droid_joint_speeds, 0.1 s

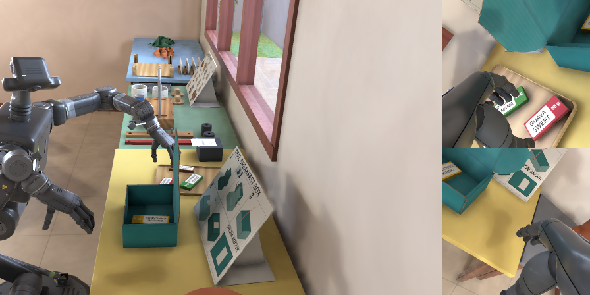R joints -25 65 87 138 95 -104 24, 273 -415 195, 0 0 -100, 100 0 0, 96, tips 15 -12 123, 21 106 124, 4 106 125, -13 107 122, -28 104 102. L joints 100 49 -82 109 73 -63 30, 545 134 110, 4 0 -100, -83 55 -3, 68, tips 15 -5 124, 21 -88 125, 4 -88 125, -13 -89 121, -27 -89 109. Torso joints 173. Base. Camera 504 -1443 925, 15 89 -42, 99 -14 7

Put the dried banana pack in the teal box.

[0.01, 0.01, 0.01, 0.00, 0.01, -0.01, 0.01, 0.00, 0.000, 0.000, 0.000, 0.000, 0.000, 0.000, 0.000, 0.000, 0.000, 0.000, 0.000, 0.000, 0.000, 0.000, 0.000, -0.10, -0.35, -0.04, -0.96, 0.22, 0.21, -0.56, 0.29, 0.000, 0.000, 0.000, 0.000, 0.000, 0.000, 0.000, 0.000, 0.000, 0.000, 0.000, 0.000, 0.000, 0.000, 0.000, -0.003, 0.000, 0.000, 0.00]
